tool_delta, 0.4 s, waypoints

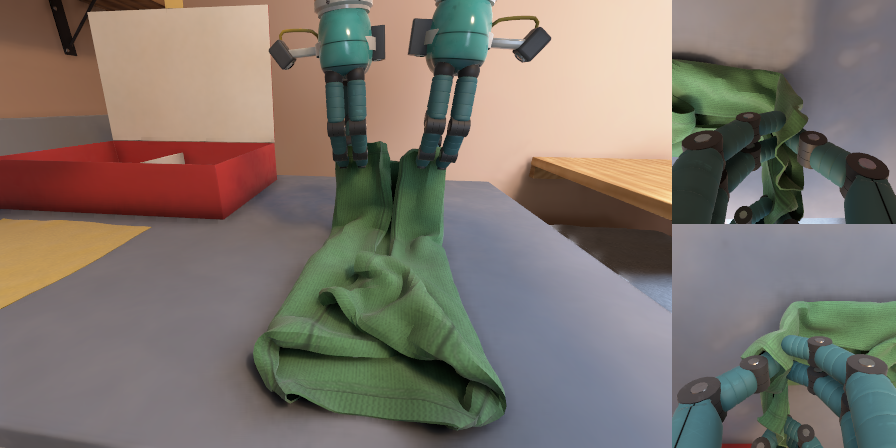R 113 56 351, -7 100 5, -14 4 -99, 0, tips 0 -7 143, 12 6 144, -12 7 144. L 20 59 372, 8 100 4, 14 -5 99, 0, tips 0 7 144, 12 -7 144, -12 -6 145. Base. Head 8 22. Camera 966, 0 37 93, 100 0 0

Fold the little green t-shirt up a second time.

R496535490503500500500t500517491i500489495m500487494 L502466489497499500500t500482490i500513494m500514494
